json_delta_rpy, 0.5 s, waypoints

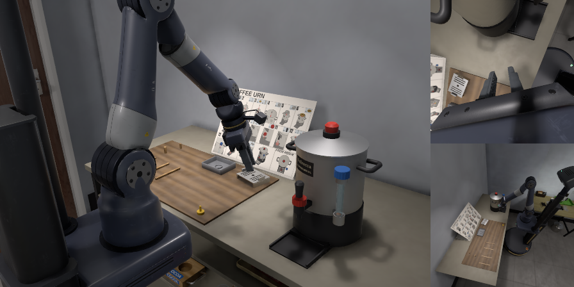R 438 -39 974, 19 -22 -96, -84 -54 -4, 27. Base. Camera -324 -720 1460, 63 68 -38, 72 -70 -6

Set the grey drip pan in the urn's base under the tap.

{"arm": {"position": {"x": 36.3, "y": 69.1, "z": -28.9}, "rotation": {"roll": -3.9, "pitch": -1.1, "yaw": 32.7}}, "base": {"forward": 0.0, "left": 0.1, "turn_left": 0.0}}
